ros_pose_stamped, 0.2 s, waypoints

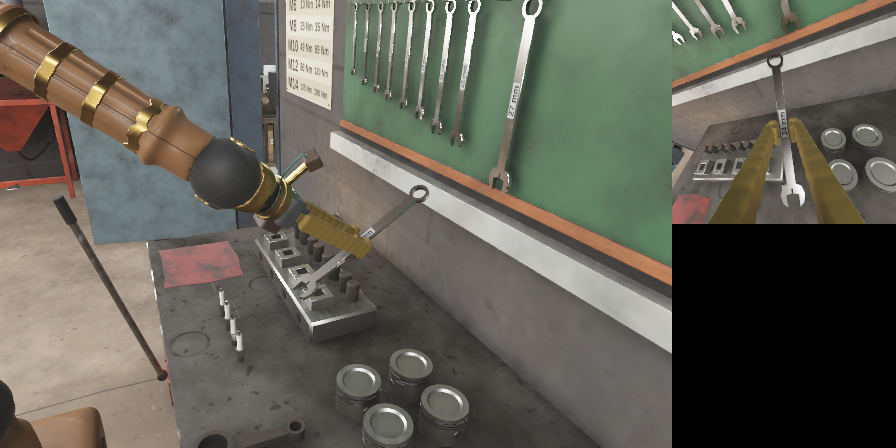R 705 -90 315, 77 27 -57, 15 -96 -24, 19. Camera 345 -759 689, 39 82 -41, 91 -42 4
pose: {position: {x: 0.7045, y: -0.0902, z: 0.3145}, orientation: {x: -0.887, y: -0.012, z: -0.439, w: 0.144}}
gripper: {position: 0.0185}

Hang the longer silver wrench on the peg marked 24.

pose: {position: {x: 0.7333, y: -0.0860, z: 0.3599}, orientation: {x: -0.843, y: -0.028, z: -0.511, w: 0.164}}
gripper: {position: 0.0001}
